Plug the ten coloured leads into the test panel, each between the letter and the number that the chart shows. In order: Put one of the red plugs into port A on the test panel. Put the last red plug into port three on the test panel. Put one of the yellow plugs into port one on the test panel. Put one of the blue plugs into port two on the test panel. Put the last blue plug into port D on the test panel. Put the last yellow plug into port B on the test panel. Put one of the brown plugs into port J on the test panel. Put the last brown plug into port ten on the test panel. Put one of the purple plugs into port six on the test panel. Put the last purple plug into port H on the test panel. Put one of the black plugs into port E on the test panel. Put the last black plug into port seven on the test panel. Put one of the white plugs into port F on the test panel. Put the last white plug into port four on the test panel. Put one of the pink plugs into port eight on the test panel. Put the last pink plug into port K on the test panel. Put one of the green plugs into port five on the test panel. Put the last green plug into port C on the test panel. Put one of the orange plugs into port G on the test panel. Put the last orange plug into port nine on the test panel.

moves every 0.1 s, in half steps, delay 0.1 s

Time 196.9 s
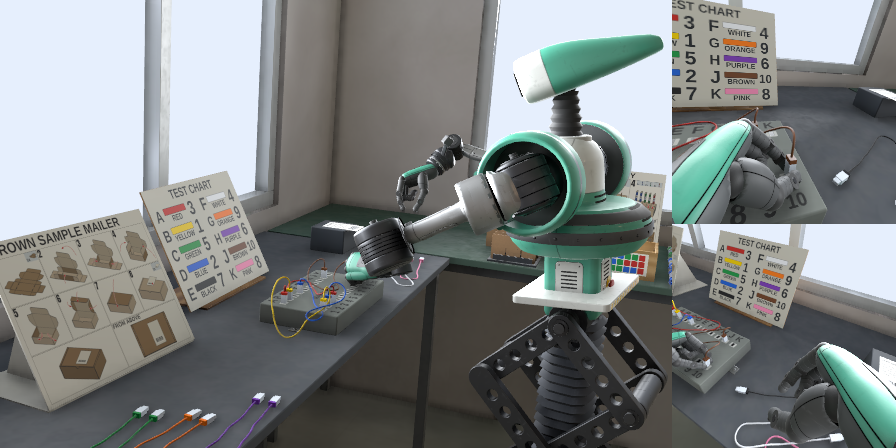C512 R559607821491586450401499516009t515529624i515564625m506544574r490541566l478539560e656577798 L530645770512567573592520467000t524459622i515439625m507455563r490457556l478458551e530594647

L498500502t500501500i500499500e495492505
Lt500502500i500499500e498496504
Lt500501500i500498500
L500498500t499501500
L498490502490500503500t499501500
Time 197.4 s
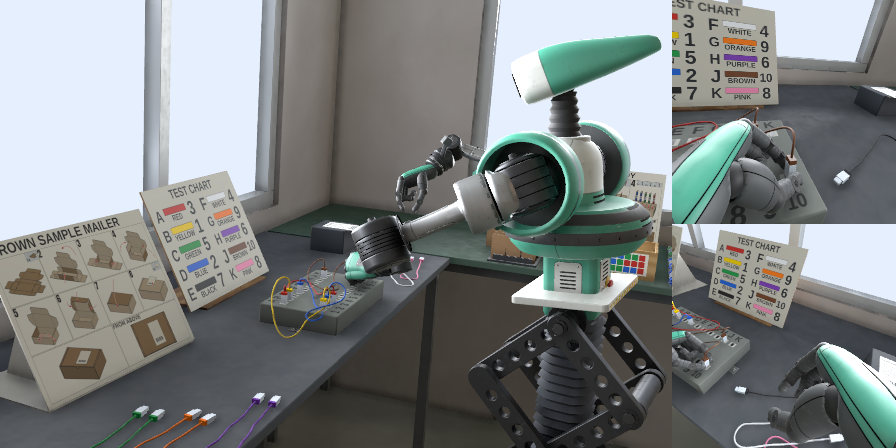C512 R559607822491586450401499516009t515529624i515564625m506544574r490541566l478539560e656577798 L530645770512568572592519467001t524462622i515437626m507455563r490457556l478458551e529593647

L498478504479500503500i500501500
L497464508467500506500
L499458508461500507500e486430549
L499462508463500505500
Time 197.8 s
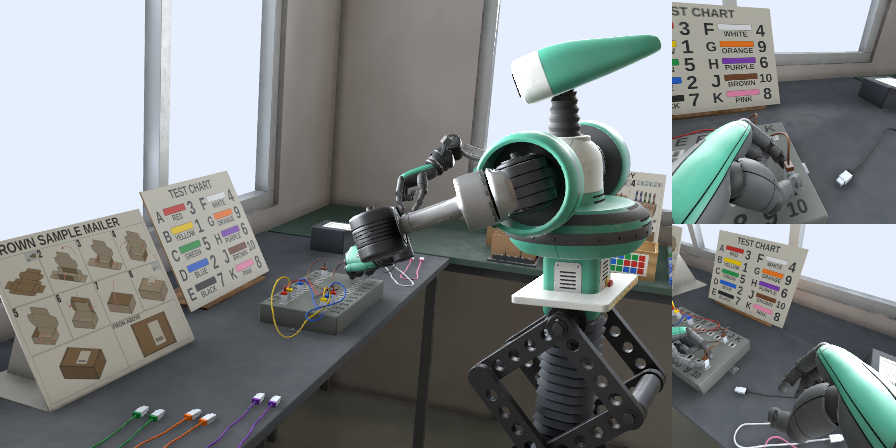C512 R558607822491586450401499516009t515529624i515564625m506544574r490541566l478539560e656577798 L529641770510577563592516465002t523463623i515436626m507455563r490457556l478458551e527587651

L500472504471500504500
L500486502t497504501m500500502r500502503l500501501
Lt495505502m500501507r500502506l501502505
Lt494506502m500501505r500500505l501501504
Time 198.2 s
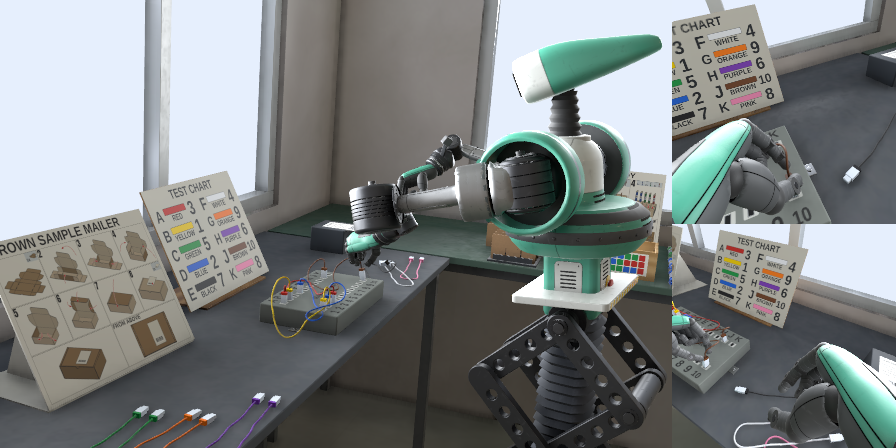C512 R559607822491586450401499516009t515529624i515564625m506544574r490541566l478539560e656577798 L529636771508588547592512462003t523464623i515437626m507455563r490458556l478458551e526577658

Lt495504501i500499500m500502505r500501503l501502504
Lt496498500i500504500m499500506r500501505l501501505
L500500498t497495500i500506500
Lt499495500l500500503
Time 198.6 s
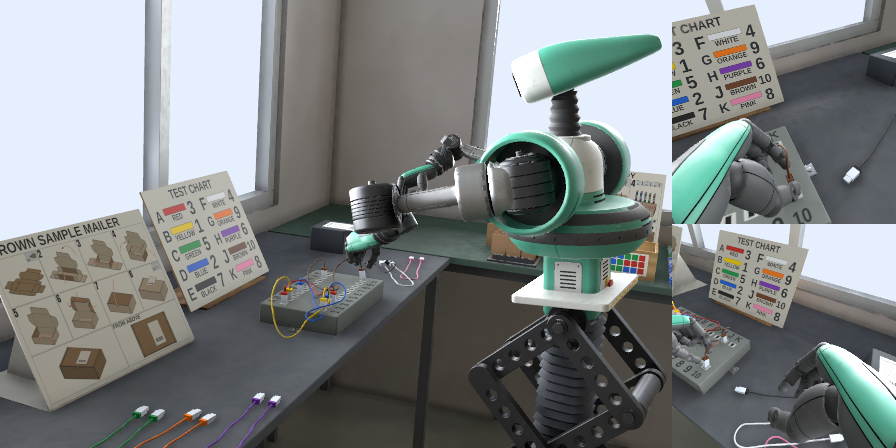C512 R559607822491586450401499516009t515529624i515564625m506544574r490541566l478539560e656577798 L529636771508588547592512462007t516469624i515437626m507457570r490460563l479461556e526577658

Lt500495500i501507500
Lt500495500i501506500
Li501507499
Lt500495500i501507499
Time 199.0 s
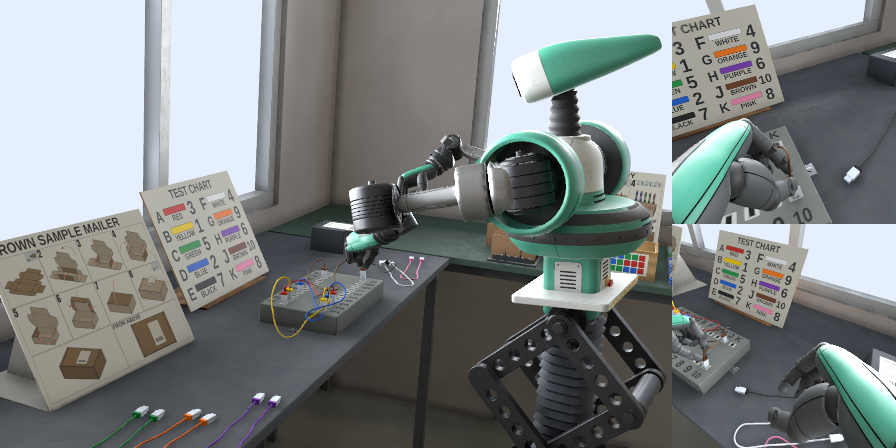C512 R558607822491586450401499516009t515529624i515564625m506544574r490541566l478539560e656577798 L529636771508588547592512462000t515462624i516444626m506456574r490460566l479461559e526577657

Lt500494500i501507498
Lt500493499
Lt500496499i501504499
L500502500t501492497i502511497m500500499r500500499l500500499
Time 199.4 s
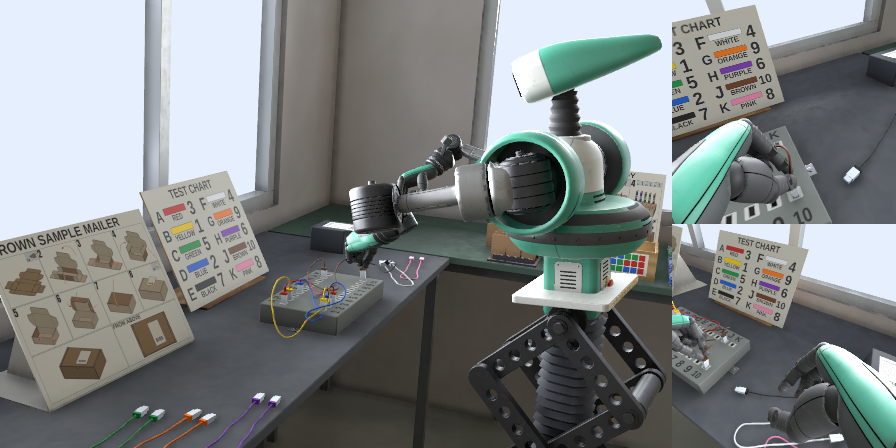C512 R559607822491586450401499516009t515529624i515564625m506544574r490541566l478539560e656577798 L529635771508588547592512462000t515459625i516445626m506456574r490460566l479461559e526577657

L502506498t501490496i502513496m500500497r500500497l501500497
L504510497
L504514497498500500500t501487495i502514495m500500497r500500497l501499497
L502520498t501484494i502515494m500500497r500500497l501499497
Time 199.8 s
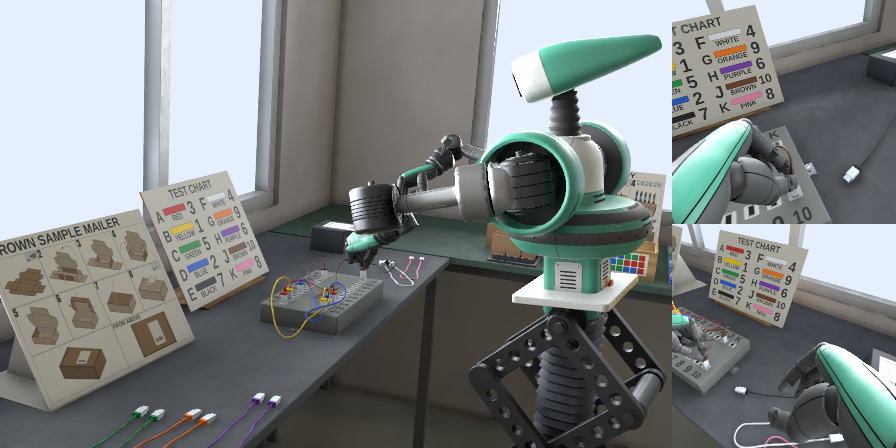C512 R559607822491586450401499516009t515529624i515564625m506544574r490541566l478539560e656577798 L529636771507588547592513462000t516461625i517447626m506456571r490460563l479461557e526578657

L502526498t501482494i503517494m500500497
L500530498t501481493i503519493m500500497r500500497l500500498
L500528498t500479492i501521491m500500497r500500497l500500498
Lt497478491i497520491m500500497l500500498
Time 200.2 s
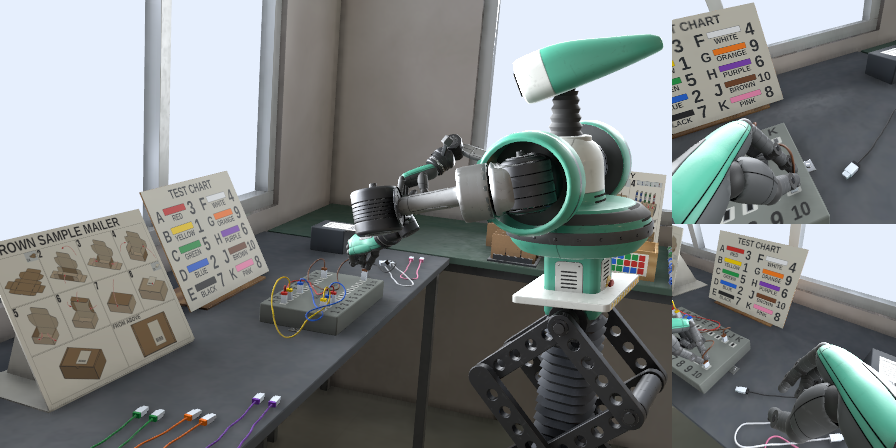C512 R559607821491586450401499516009t515529624i515564625m506544574r490541566l478539560e656577798 L530638770508588547592513462000t521461625i523448626m506456568r490460560l479460554e526579657

Lt499478492i501520491m500500497r500499498l500499498
hold
Lm500499498
L498518498t502479492i504520492r499499499
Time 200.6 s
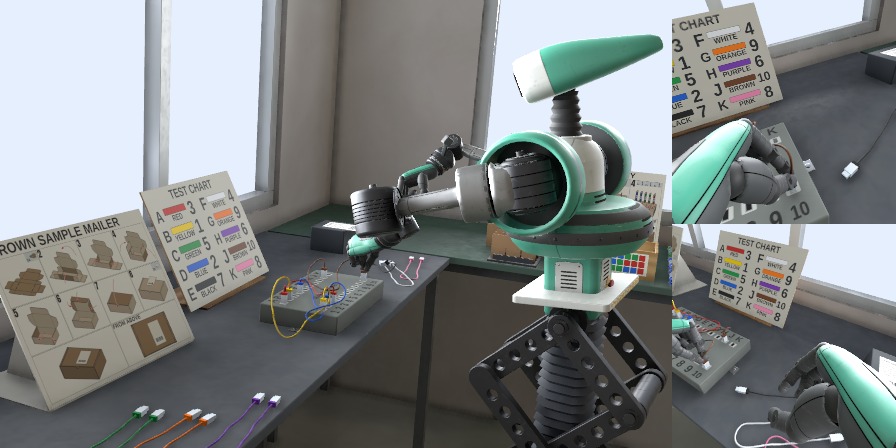C512 R559607821491586450401499516009t515529624i515564625m506544574r490541566l478539560e656577798 L530638771508588547591513462000t515459625i517449626m506456564r491459557l479459552e526579657

L496510500t501488495i502512495m500500502r499500501l500500501
L496502500t500502498i500498499m500501507r500500504l501501505e500492504
L498502502t500511499i499488500r500501508l500501505
Lt500512500i499487500m500500506
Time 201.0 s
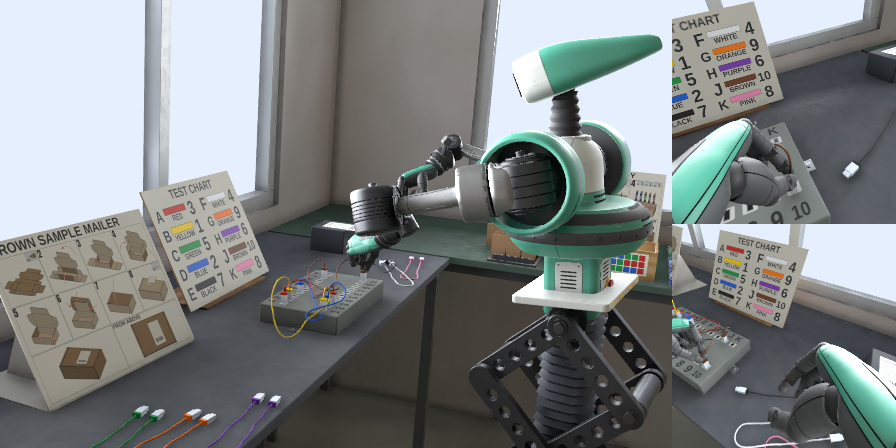C512 R559607822491586450401499516009t515529624i515564625m506544574r490541566l478539560e656577798 L530637770508588547592512462000t515460624i517447625m506456568r490459560l479460554e526579657

L500500500t499512501i498487500m500500502
L500492498t500506500i499495500m500500502r500500502l500500502
L499474494t500501500i500499500m500500502
L499454488i500501500
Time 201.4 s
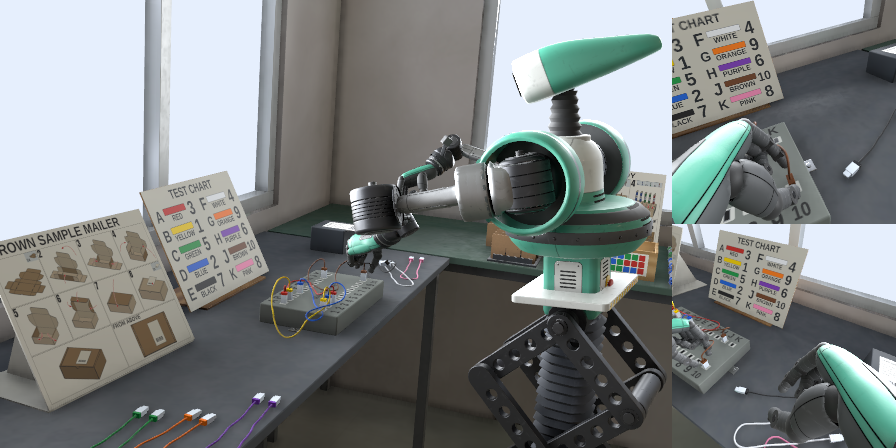C512 R558607822491586450401499516009t515529624i515564625m506544574r490541566l478539560e656577798 L530637770508588546592512462012t515472625i515435625m506456572r490460565l478460557e526578658

L498430484t500498500m500500502l500500501e482464480
L498418482i500501500e482456480
L498426488e486462484
L501448494e493474493
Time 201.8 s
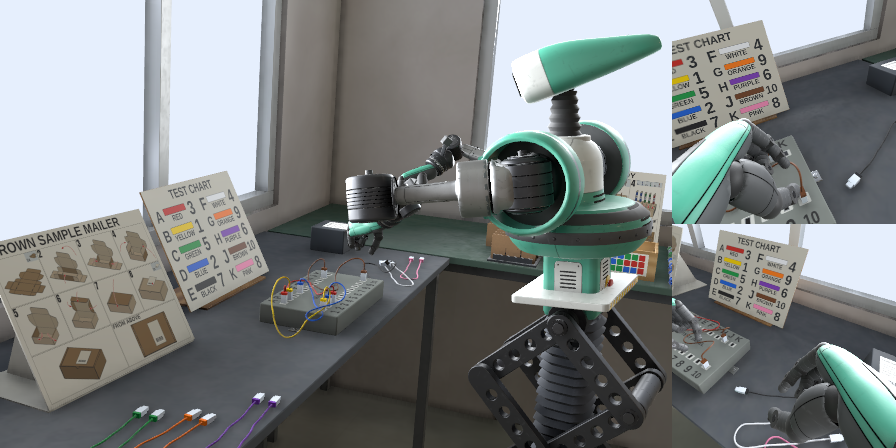C512 R558607822491586450401499516009t515529624i515564625m506544574r490541566l478539560e656577798 L529623767507588547592512462010t515470624i515435625m506457574r490460566l478460559e523572654

L502474498
Ll501501501
hold
hold
L500500500
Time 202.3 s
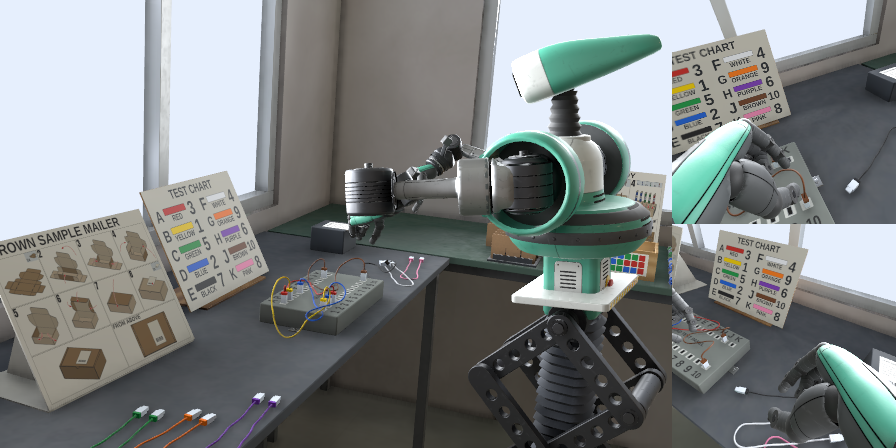C512 R559607822491586450401499516009t515529624i515564625m506544574r490541566l478539560e656577798 L529618767508588546592512462009t515470624i516436625m506457574r490460566l479461560e522568653

B499503501
B498509501
B497515502
B496521504
B494527505
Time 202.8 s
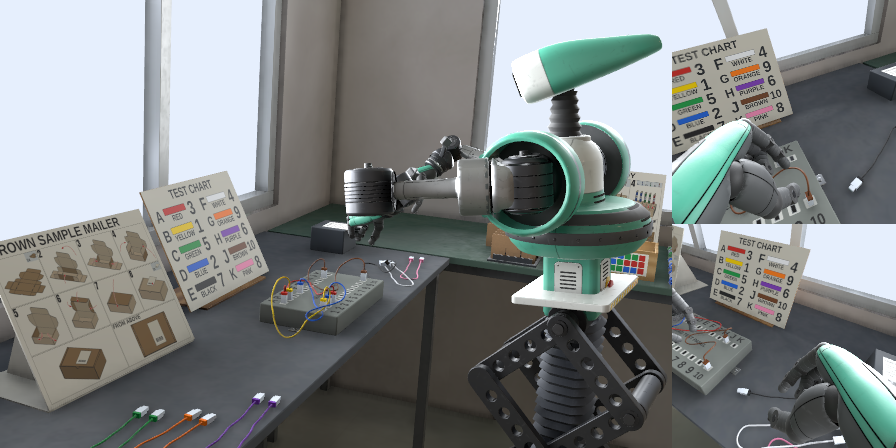C512 R558607820491586450401499516009t515529624i515564625m506544574r490541566l478539560e655577795 L528618765507588546592512462009t515470624i516436625m506457574r490460566l479461560e521568650

B493533506
B492538507
B491543508
B490548508
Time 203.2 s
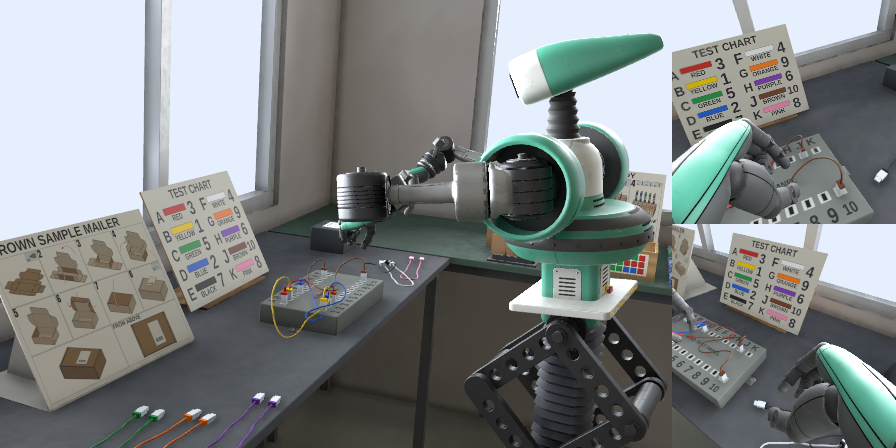C512 R550607805492586450401499514009t515529624i515564625m506544574r490541566l478539560e649577783 L522618750507588546592512464009t515470624i516436625m506457574r490460566l479461560e518568636

B489552509
B488556510
B487560510
B487562511
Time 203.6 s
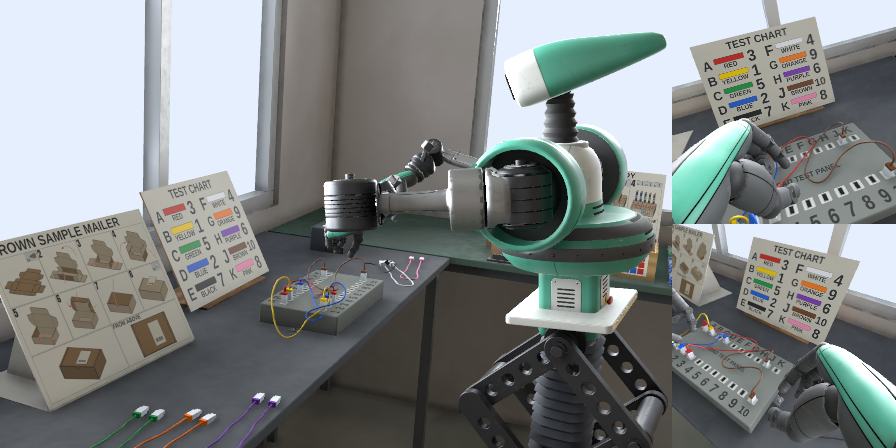C512 R542607786493586450401499512009t515529624i515564625m506544574r490541566l478539560e639577763 L515618730506588547593512466009t515470624i516436625m506457574r490460566l479461560e512568613

B486564511
B486566512
B486568511
B486567512
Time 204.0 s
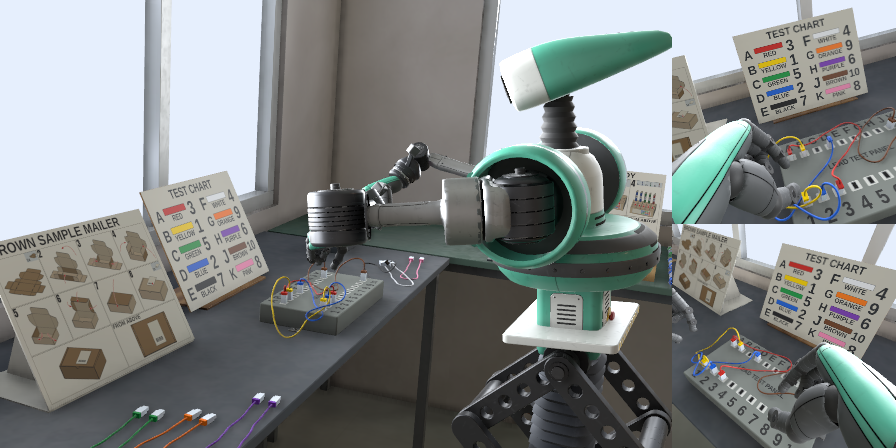C512 R530607758495586450400499509009t515529624i515564625m506544574r490541566l478539560e628577738 L505618702504588547594512469009t515470624i516436625m506457574r490460566l479461560e505568584

B485567512
B485567512
B486566511
B487564511
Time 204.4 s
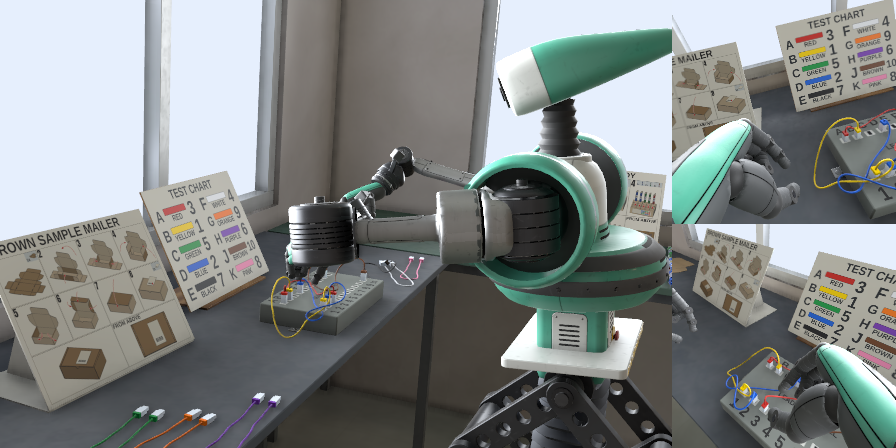C512 R518607728496586450400499506009t515529624i515564625m506544574r490541566l478539560e617577711 L495618671503588547595512472009t515470624i516436625m506457574r490460566l479461560e500568553

B487561511
B487558510
B488555510
B489551509
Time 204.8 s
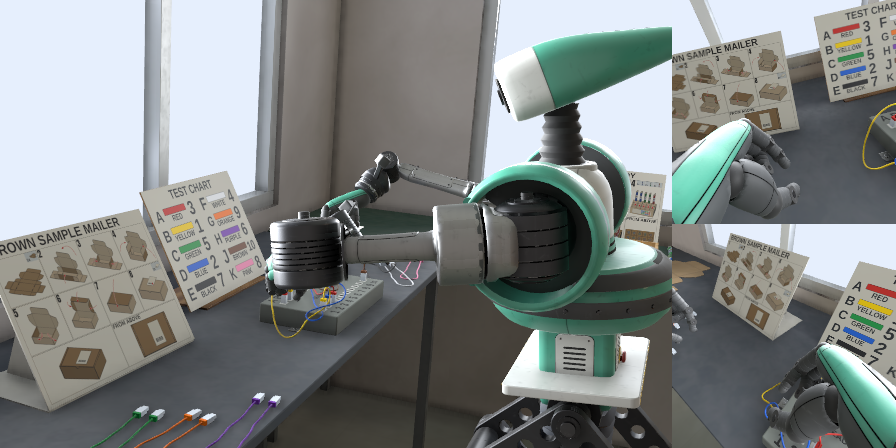C512 R507607696498586450400499502009t515529624i515564625m506544574r490541566l478539560e608577686 L486618638501588547596512475009t515470624i516436625m506457574r490460566l479461560e495568525

B490546508
B491541507
B493537507
B494531506
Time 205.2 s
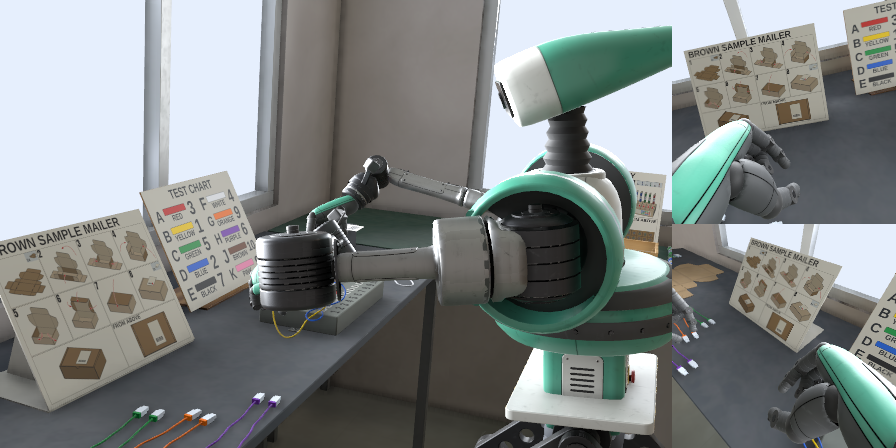C512 R501607677499586450400499500009t515529624i515564625m506544574r490541566l478539560e601577667 L481618618500588547597512477009t515470624i516436625m506457574r490460566l479461560e493568503

B495526504
B496519503
B497513502
B498507502
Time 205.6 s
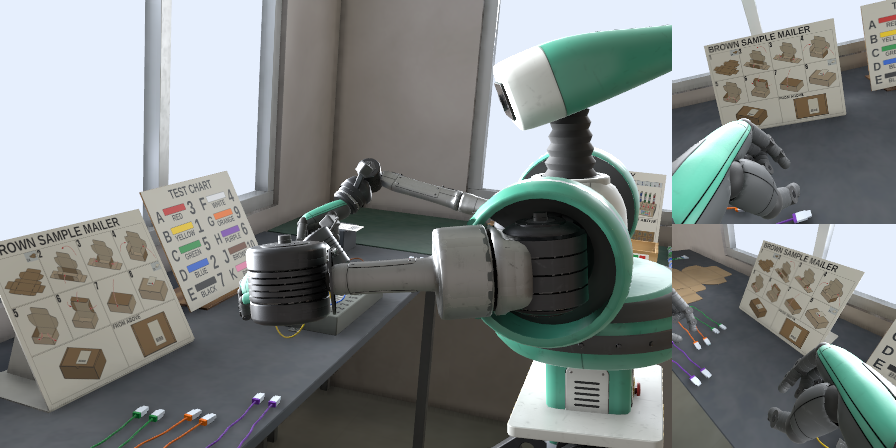C512 R497607663500586450400499499009t515529624i515564625m506544574r490541566l478539560e598577656 L478618604499588547597512479009t515470624i516436625m506457574r490460566l479461560e491568490

hold
hold
R498502498502500500500 L500498498
R494506485510502499500 L498486484498500500500
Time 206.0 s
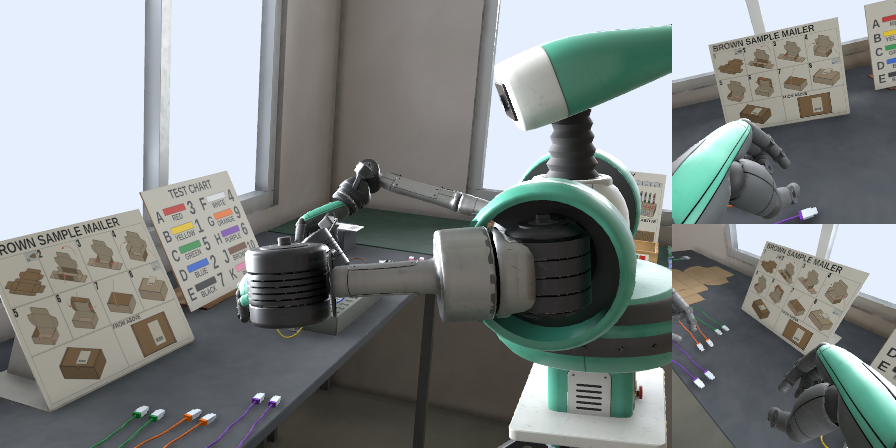C512 R496607660500586450400499498009t515529624i515564625m506544574r490541566l478539560e597577654 L477618601499588547597512479009t515470624i516436625m506457574r490460566l479461560e491568488

R488512464522506499500 L495470461
R481524439538510499500 L492450433496502500500
R474538416552514500500 L491438410492502499500e496458417
R468546401561514499500 L489428396490502501500e502448403
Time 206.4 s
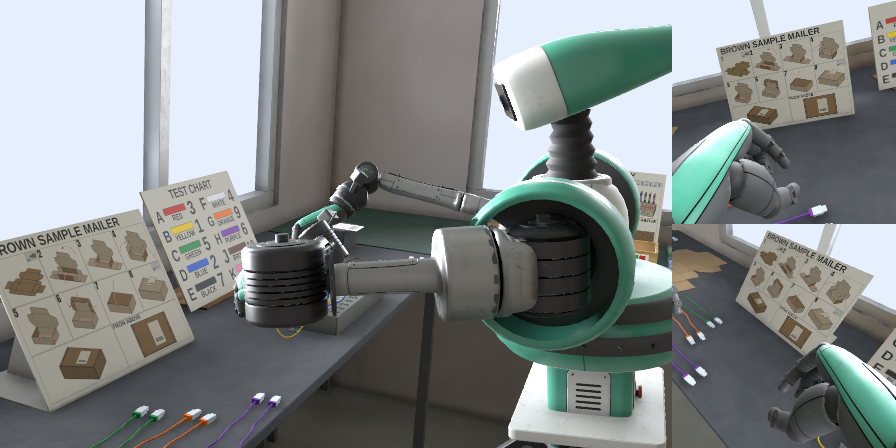C512 R494610655499593463400500502009t515529624i515564625m506544574r490541566l478539560e600576655 L477613594499589546597512479009t515470624i516436625m506457574r490460566l479461560e490566481

R465550395565514498500 L488424390490502501500e511450397
R461554392569516496500 L486422385490502499500e522456392
R459556392571518495500 L484420383490502499500e533458393
R457556392571518493500 L485422379488504499500
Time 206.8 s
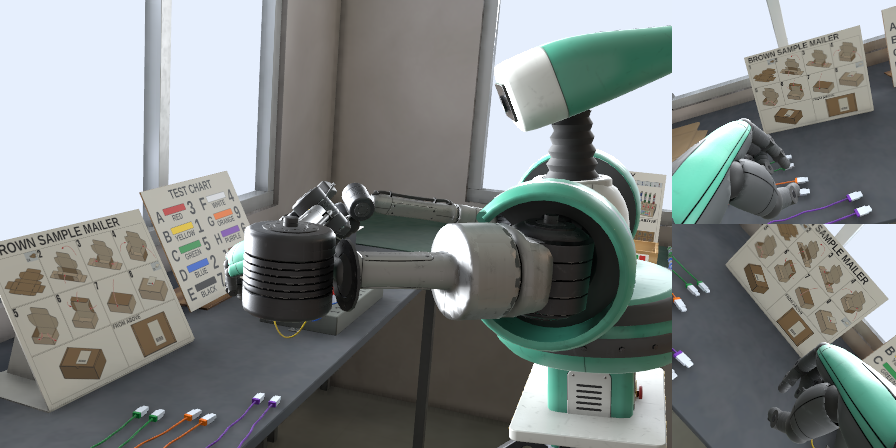C512 R488621636499600507401498511009t515529624i515564625m506544574r490541566l478539560e595580653 L474598572499592540597511477009t515470624i516436625m506456574r490460566l479461560e493556460

R457556392570518489500 L487428375488504499500
R459562392570518487500 L486438371486504498500
R459560394570518485500 L484442369486504498500
R465560407563516484500 L484450367486504498500
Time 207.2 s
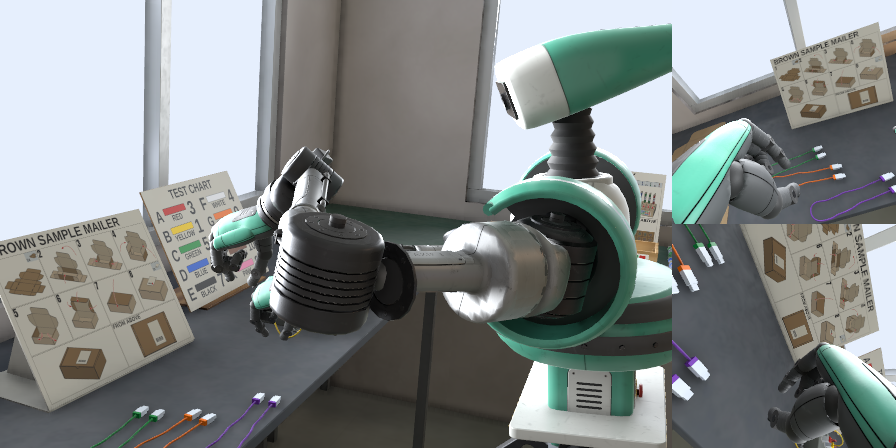C512 R480632616508585552403495522009t515529624i515564625m506544574r490541566l478539560e568594638 L471583547500594533596509474009t515470624i516436625m506456574r490460566l479461560e503551439

R473556424550512486500 L485456365486502500500
R485550456531508492500e449512423 L485462363486502500500
R494546481 L485464365486504498500
R500530500 L486468373486504498500
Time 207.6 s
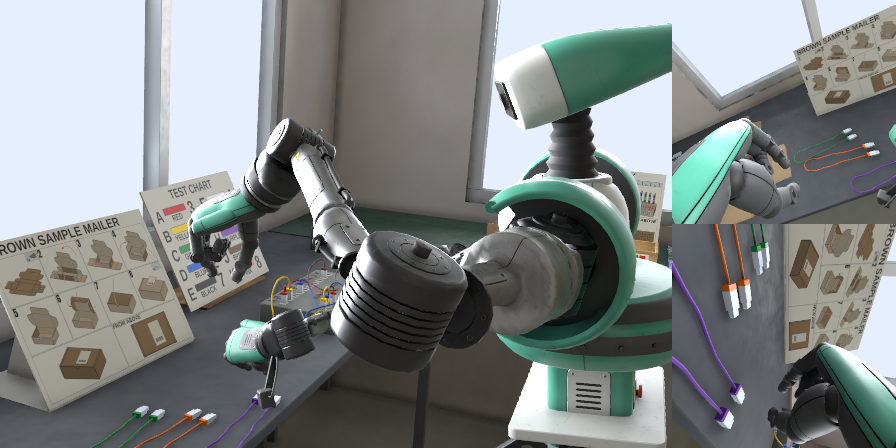C512 R474642601519561577404494529009t515529624i515564625m506544574r490541566l478539560e550599615 L468574519500597524596507472009t515470624i516436625m506456574r490460566l479461560e520552422

R502514502 L486470387488504499500
L489478412490502499500
L492486438492502499500
L496494469
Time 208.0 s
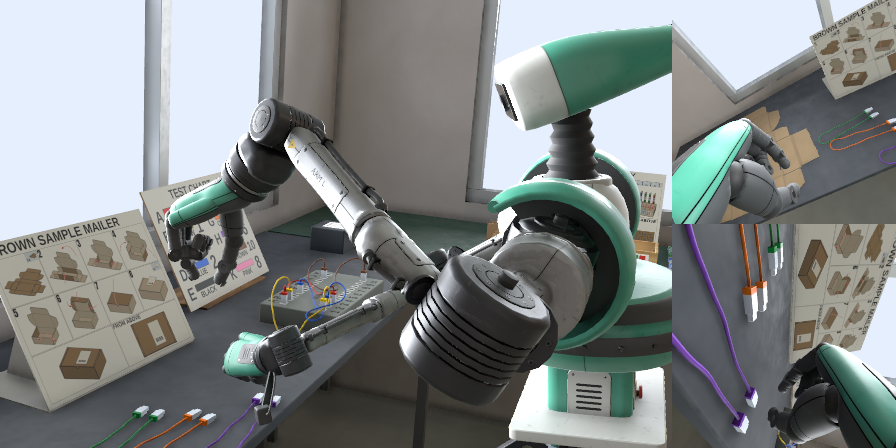C512 R475646601520560577405494529009t515529624i515564625m506544574r490541566l478539560e550600613 L465569495501599517595504470009t515470624i516436625m506456574r490460566l479461560e533554414

L499496490
L500498500
hold
R500500500t500502500i500499500
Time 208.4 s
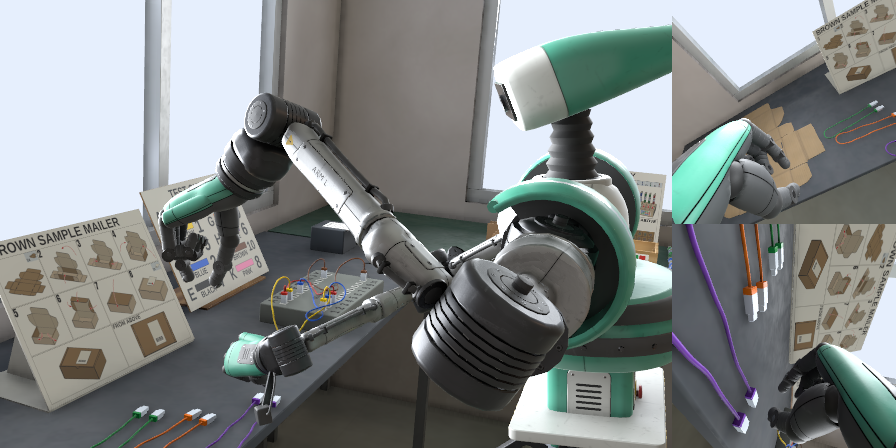C512 R474646601520560577404494529009t515529624i515564625m506544574r490541566l478539560e550600613 L465568491502599514595503469009t515470624i516436625m506456574r490460566l479461560e535554413

R500512500i500498500
R500526500t501507498i501493498m500500498r500500498l501500498
R502532500t500501500i500499500m500500501r500499500l501500500
R500530500500498500500t500505499i500496499m500500499r500500499l500500499
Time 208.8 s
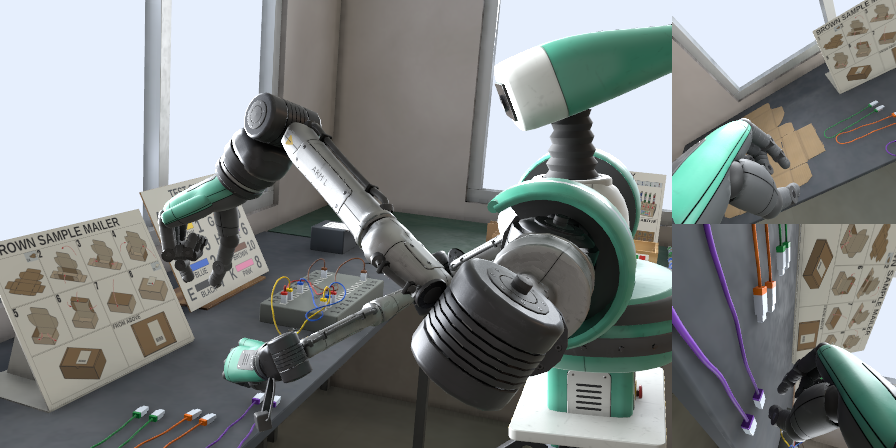C512 R475650601520560577405494529003t516533623i516560624m506544573r490541565l479539559e550601613 L465568491502599514595503469009t515470624i516436625m506456574r490460566l479461560e534554413

R500528500t499497501i499503501m500500501r500500501l500500501
R500526500t500501500i500499500
R502518500t501497501i499502501
Ri500501501
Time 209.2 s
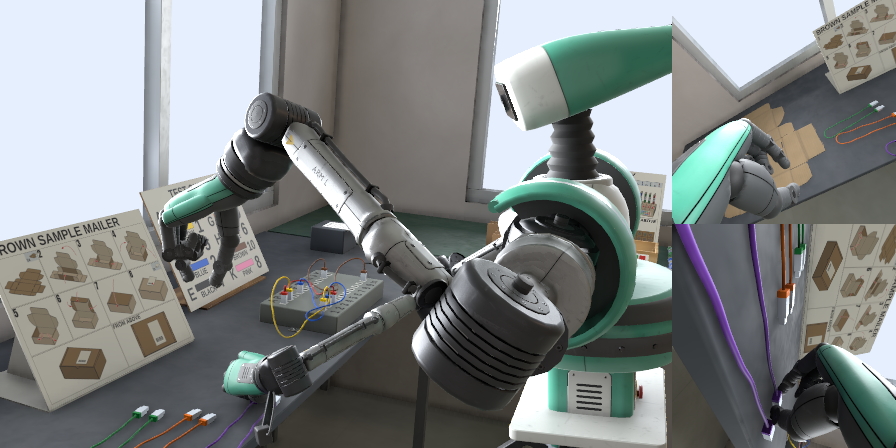C512 R475655600519560578404494528004t514533624i515561625m506544574r490540566l479539560e551603611 L465568491502599514595503469009t515470624i516436625m506456574r490460566l479461560e534554413

R502506502t503497501
Ri500502501
Rt503501500i500499500
Rt503504500i501496500
R502504502t502504500i500495500
Rt502505500
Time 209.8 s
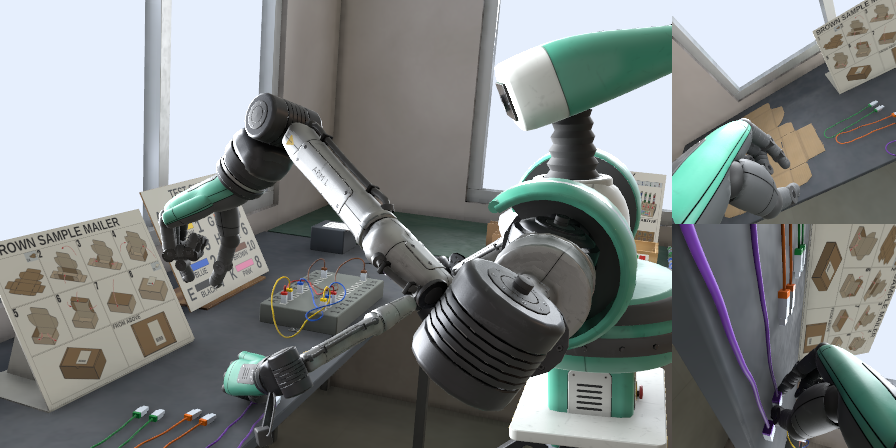C512 R474655600519560578404493528004t513533624i515560626m506544574r490540566l479539560e551603610 L465568491502599514595503469009t515470624i516436625m506456574r490460566l479461560e534554413

Rt502502500
Rt503507498i502491497m500500499r500500499l500500499
Rt503512496i502486495m500500497r500500497l501500497
Rt503514495i503484494
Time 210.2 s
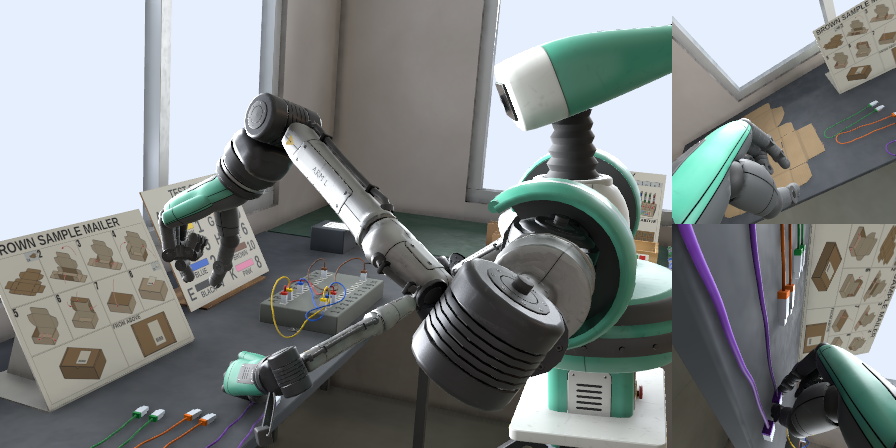C512 R474655600519560578404493528002t513535624i515559626m506544574r490540566l479539560e551603610 L465568491502599514595503469009t515470624i516436625m506456574r490460566l479461560e534554413

Rt503514496i503483494m500500497r500500497
R504506502m500500497r500500497l501500497
Rm500500497
Rm500500497r500500497
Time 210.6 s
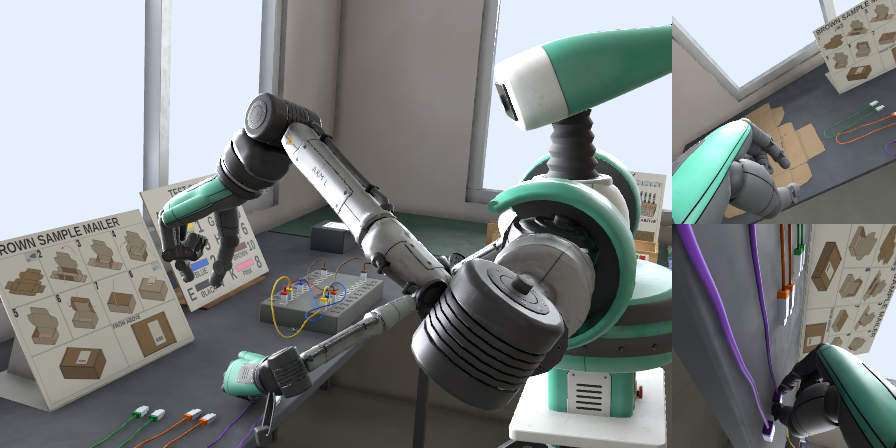C512 R474655600519560578404493528000t513536624i516559626m506544570r490540561l479539556e551603611 L465568491502599514595503469009t515470624i516436625m506456574r490460566l479461560e534554413

R504504502m500500497r500500497l500500498
R502488502
R500468502m500500497r500501498l500500498
R490438501t502512496i502486495m500500497r499501498l500501498
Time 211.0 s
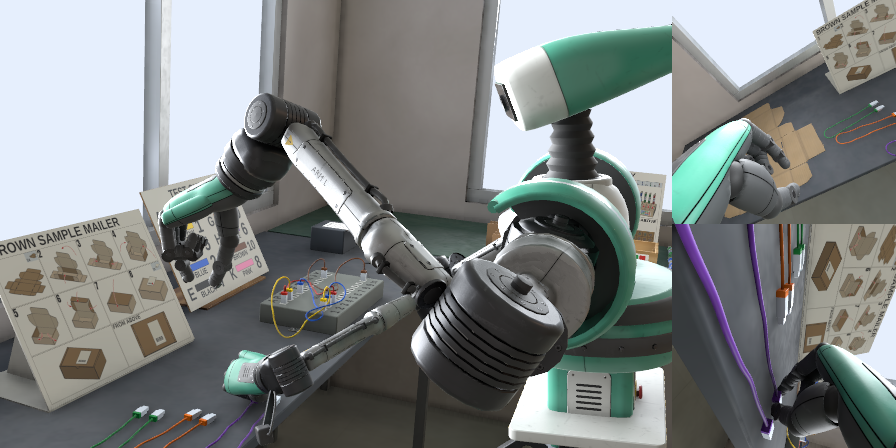C512 R475653600519560578404494528000t514536624i516558626m506544567r491540558l479539553e551603611 L465568491502599514595503469009t515470624i516436625m506456574r490460566l479461560e534554413

R480418498500498500500t501508498i501491497e482468516
R470396496500494500500t501506498i501492497m500501498r499501499e476456515
R460382495500492500500m500501500r500502500l500501500e472450513
R454374494500492500500t501507498e469448504
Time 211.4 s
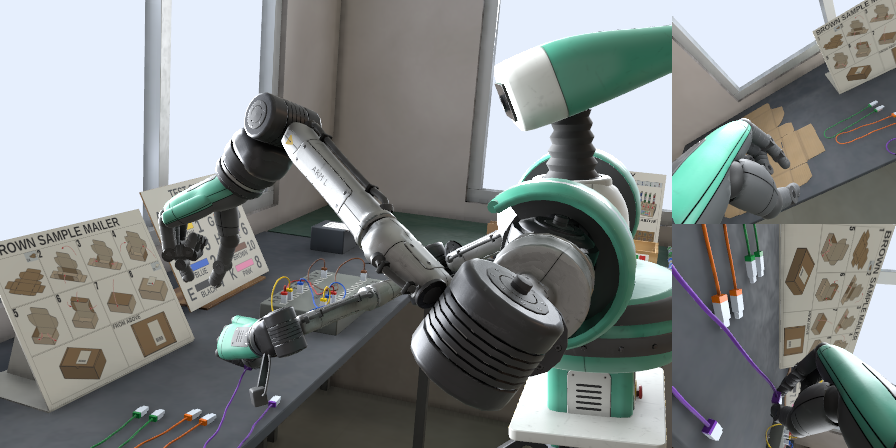C512 R470635600517560578404494525001t513534625i516558626m506545564r490541557l479540552e548597614 L465568491502599514595503469009t515470624i516436625m506456574r490460566l479461560e534554413

R451376492500492500500t501508498i501493498m500500501r500501501l500501501e466446498
R448376494500490500500
R450376496500490500500
R454374498498490500500t501509498
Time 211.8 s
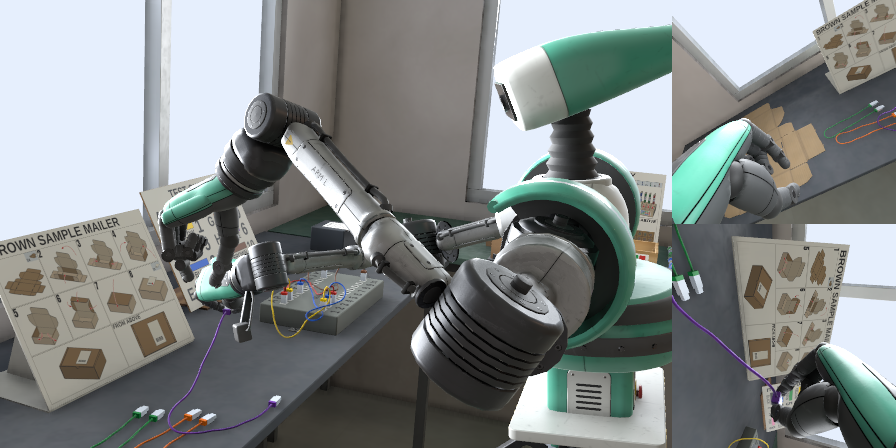C512 R460610599512560579402494519002t513535625i516558626m507545565r490542558l478541552e541586614 L465568491502599514595503469009t515470624i516436625m506456574r490460566l479461560e534554413

R458372501498490500500i501492497
R463370505500490500500t502510497i502490497r500500499e477432493
R467370508500490502500t502511496i502489496m500500499l500500499e480428496
R474368515500490502500t502513496i502487496
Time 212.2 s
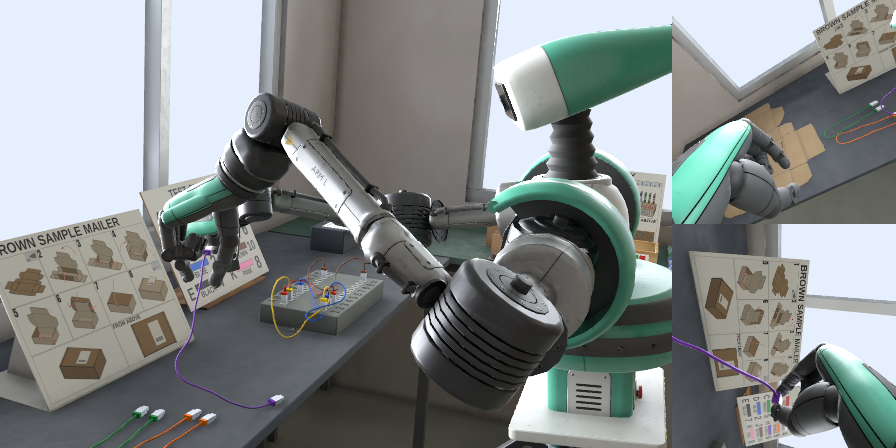C512 R451584599507561579401495513001t513535625i516558626m507545565r490542558l478541553e536573612 L465568491502599514595503469009t515470624i516436625m506456574r490460566l479461560e534554413

R478368517500490502500t502513496i502486495r500501499
R483368520500490500500t502515495i502485494m500500499r500501499
R485370522498490500500
R487380523498492502500l500501499
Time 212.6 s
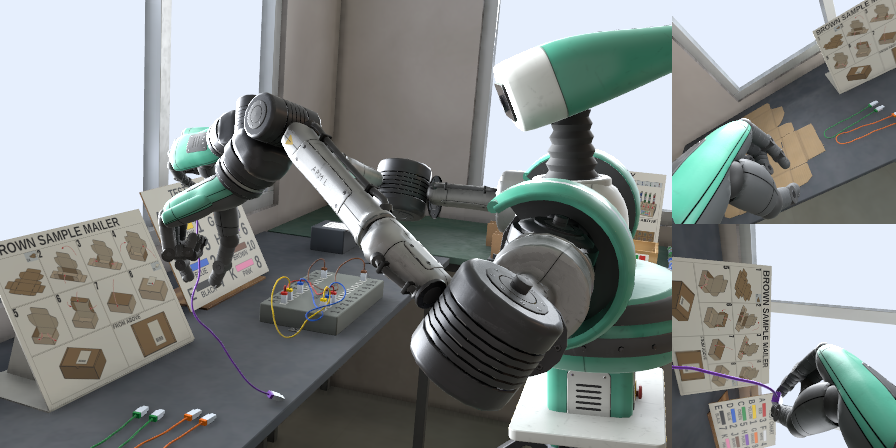C512 R446557603502561579400495506001t513535624i516557625m507545563r490543557l478541552e534559611 L465568491502599514595503469009t515470624i516436625m506456574r490460566l479461560e534554413

R490396519500492502500
R492422515
R495444511502496500500
R497472506500496500500
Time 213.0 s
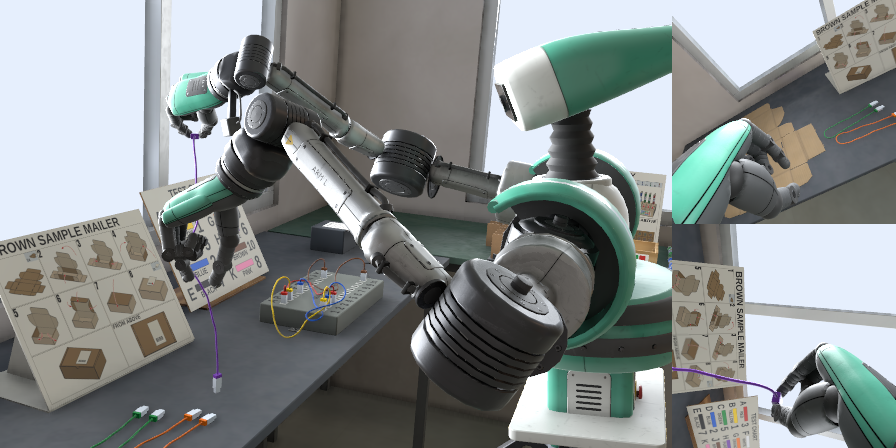C512 R444538606498561579400494502001t513535624i516557625m507545563r490543556l478542551e533548608 L465568491502599514595503469009t515470624i516436625m506456574r490460566l479461560e534554413

Rt503511497i502490497m500500499
Rt502507498i501493498
R500500500m500500501l501499501
Rr500499501
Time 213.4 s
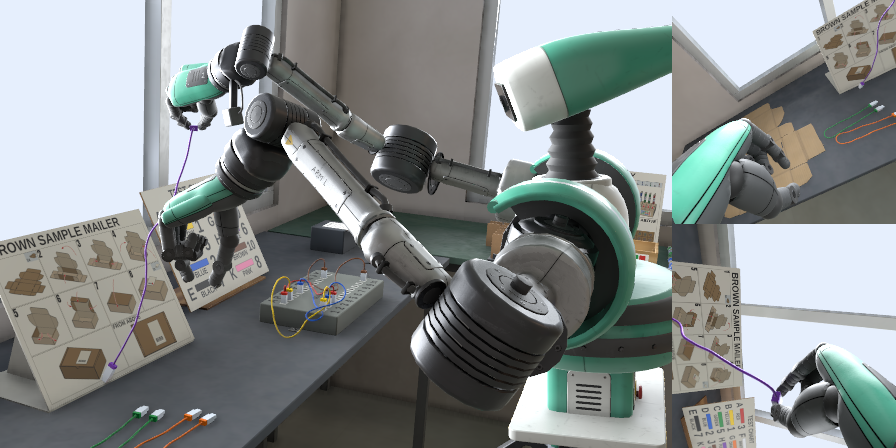C512 R444536607497562579400494500001t514535624i516558626m507545562r490543556l478542551e533546607 L465568491502599514595503469009t515470624i516436625m506456574r490460566l479461560e534554413

R501498504m500499502
R505498525
R508500545e514504534
R511500558e517506540
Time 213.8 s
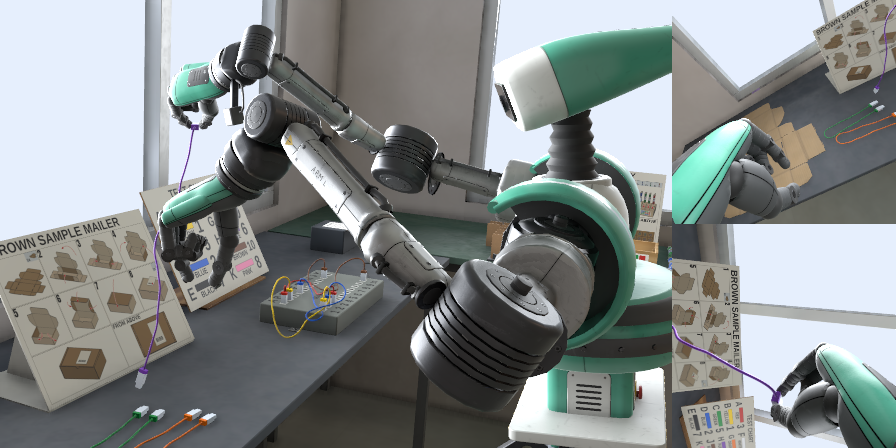C512 R444536609497561579400494500001t514535624i516558626m507544564r490542557l478541552e534546608 L465568491502599514595503469009t515470624i516436625m506456574r490460566l479461560e534554413

R512500562e517504540
R512500562
R512500566
R511500570498500500500
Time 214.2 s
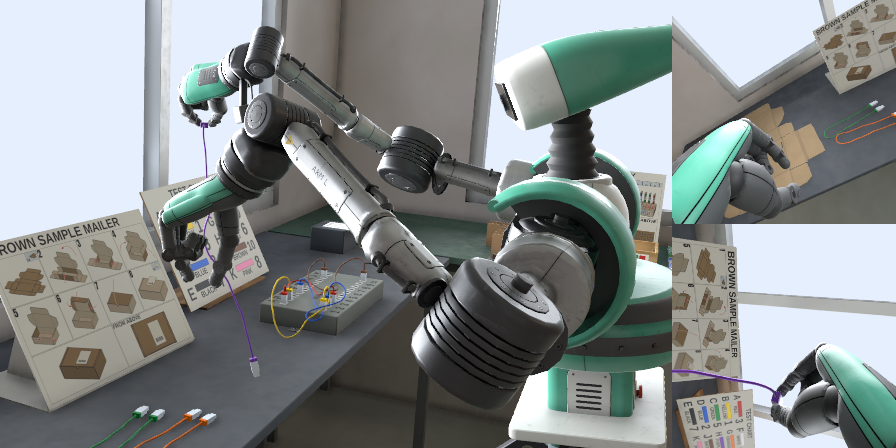C512 R446536621497562579400494500001t514535624i516558626m507544564r490542557l478541552e537547617 L465568491502599514595503469009t515470624i516436625m506456574r490460566l479461560e534554413

R514502582
R518502601498502502500
R524508618498500502500
R533518623496500500500
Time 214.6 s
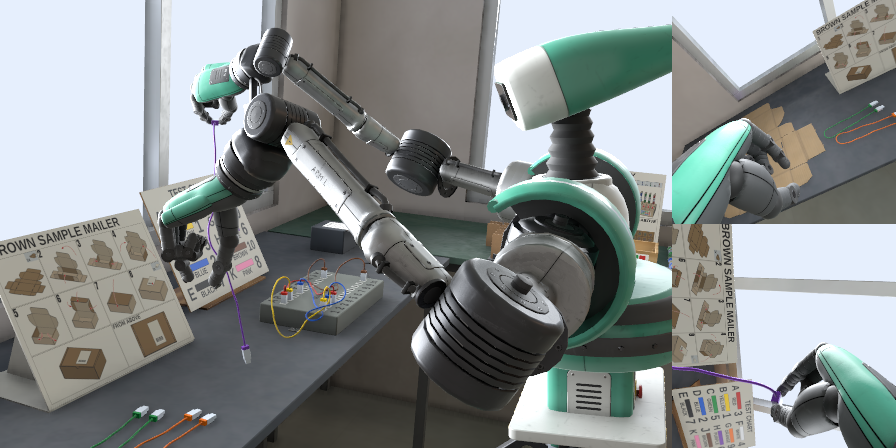C512 R449536640497563578400494501001t514535624i516558626m507544564r490542557l478541552e542549625 L465568491502599514595503469009t515470624i516436625m506456574r490460566l479461560e534554413

R544532618496500500500
R559548610496500501500e570540571
R572560604494500501500
R582562601492500501500t501508498r500500501l500500501
